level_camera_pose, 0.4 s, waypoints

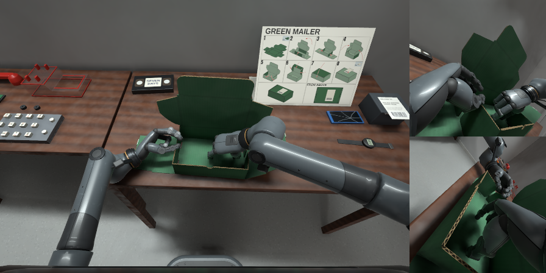R 64 619 361, -1 98 22, -99 -4 12, 45, tips 15 4 123, 27 88 125, 6 44 73, -13 40 65. L -91 559 376, 99 15 -3, -8 28 -96, 11, tips 20 -37 121, 25 -61 124, 6 -68 125, -13 -41 61. Base. Head 0 54. Camera 638, 0 81 58, 100 0 0
R516655340499598522401496512045t500500500i500500500m500500500r500500500 L477640344599515497492528404011t500500500i500500500m500500500r500500500 B500500500 E500500

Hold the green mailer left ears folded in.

R517658340499598521401496512047t502500500i500501500 L481642344599515496492527404014t497505501i500499499m500504499r500500501
